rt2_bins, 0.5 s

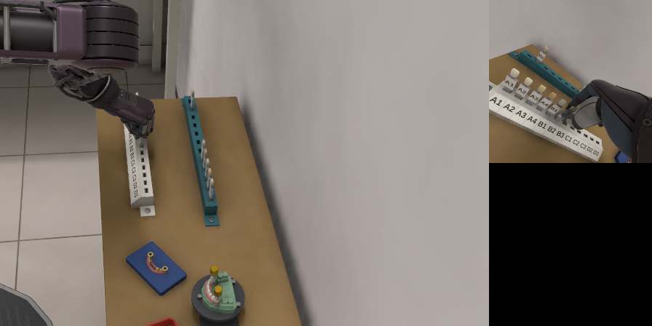R 474 -38 62, 12 -3 -99, 94 -33 12, 0, tips 13 33 104, 14 45 106, 6 38 53, -9 36 47, -18 35 43. Base. Camera 215 -922 908, 35 62 -70, 92 -38 12

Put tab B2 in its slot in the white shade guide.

0 128 128 125 128 128 128 255 128 128 128 128 128 128 128 128 128 128 128 128 128 128 128 128 128 128
